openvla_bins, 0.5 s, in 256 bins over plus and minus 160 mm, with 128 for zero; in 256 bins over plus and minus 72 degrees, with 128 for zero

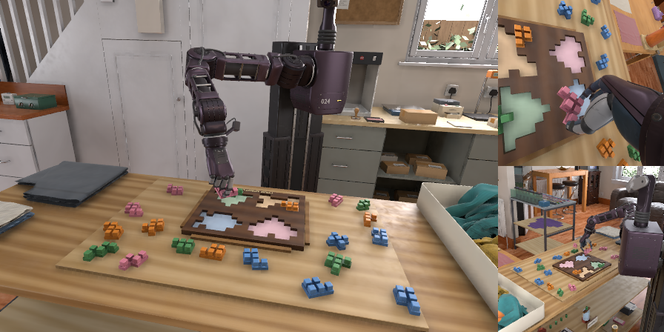R -76 56 791, -22 73 64, 46 66 -59, 30, tips 12 10 104, 13 66 105, 5 38 53, -8 35 47, -18 35 43. Base. Camera 444, 3 -93 -36

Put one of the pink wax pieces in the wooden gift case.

206 158 106 111 75 80 46 128 128 128 128 128 128 128 128 128 128 128 128 128 128 128 128 128 128
